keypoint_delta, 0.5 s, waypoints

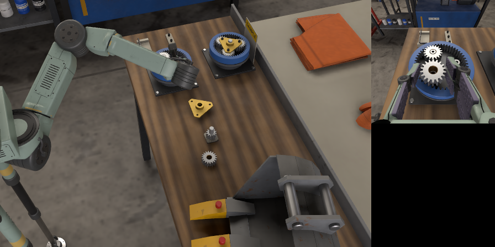R -62 1072 1107, -24 57 79, 96 0 29, 48. Base. Camera 1181, 0 79 62, 100 0 0

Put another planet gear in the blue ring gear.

R500509499509500503491500498
